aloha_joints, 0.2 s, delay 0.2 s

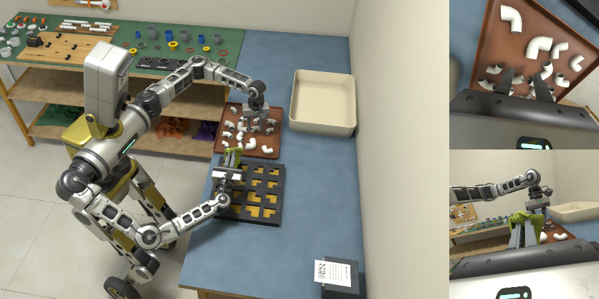R joints 55 0 -71 66 -23 47 -101, 406 230 159, -25 94 21, 97 26 0, 6. L joints 95 82 -95 92 -90 89 -49, 397 488 82, 0 0 -100, -85 -52 0, 40. Torso joints 358. Base. Camera 855 -704 1292, -31 61 -73, 90 44 -2
[1.651, 1.438, -1.665, 1.600, -1.562, 1.552, -0.862, 0.37, 0.960, 0.008, -1.234, 1.149, -0.406, 0.822, -1.757, 0.05, 0.358, 0.000, 0.000, 0.000]

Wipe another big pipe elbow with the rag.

[1.623, 1.474, -1.624, 1.278, -1.568, 1.573, -1.374, 0.37, 0.959, 0.008, -1.233, 1.149, -0.406, 0.822, -1.758, 0.04, 0.358, 0.000, 0.000, 0.000]
